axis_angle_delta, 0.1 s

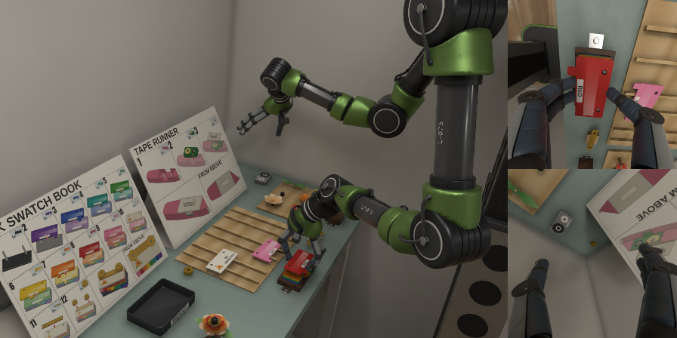R 617 -268 1032, 43 -4 -90, 53 82 22, 126, tips 0 -75 146, 12 74 147, -12 74 147. L 308 91 875, 0 0 -100, 100 0 0, 41, tips 0 28 145, 12 -30 147, -12 -30 147. Base. Camera -7 1119 1675, 37 -81 -46, -88 -46 9

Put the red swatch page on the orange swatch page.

right thumb: 0.0 0.0 0.0; index: 0.0 0.0 0.0; middle: 0.0 0.0 0.0
left position: 0.0 0.0 -0.3; gripper: 2.7; thumb: 0.0 -1.1 -0.3; index: 0.0 1.0 -0.2; middle: 0.0 0.9 -0.2
base: 0.0 0.0 0.0
